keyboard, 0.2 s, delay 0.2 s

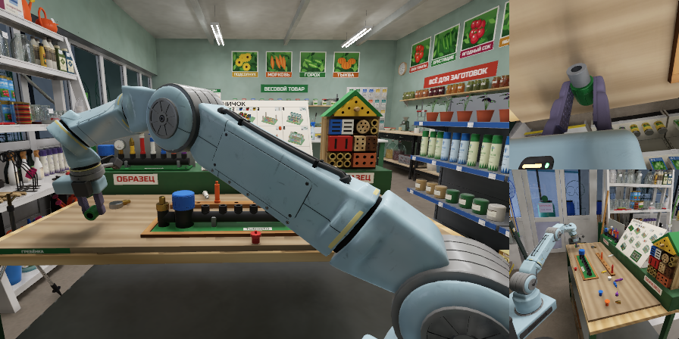R -383 217 635, 3 97 24, 100 -3 0, 26. Base. Camera 288, 0 18 98, 100 0 0

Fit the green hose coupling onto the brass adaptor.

> d24 r12 w1 i11 e7 l7 x10
